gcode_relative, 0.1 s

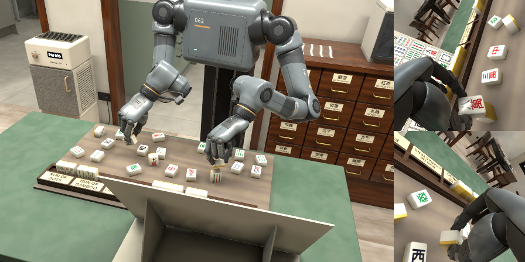R 544 -123 84, 2 -25 -97, 96 -27 9, 7, tips 15 29 123, 25 60 125, 6 45 64, -14 42 57. L 549 176 91, 16 8 -98, -80 60 -7, 12, tips 17 -27 123, 25 -66 124, 6 -45 64, -13 -42 57. Base. Camera 1302 377 675, -79 -29 -53, -37 93 5

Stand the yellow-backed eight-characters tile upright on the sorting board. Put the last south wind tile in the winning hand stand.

T1 G91 G1 X12.3 Y10.4 Z-0.3 A4.0 B0.0 C0.7 S0.0
T2 G91 G1 X-2.6 Y-9.8 Z0.3 A2.4 B-2.5 C1.8 S0.0
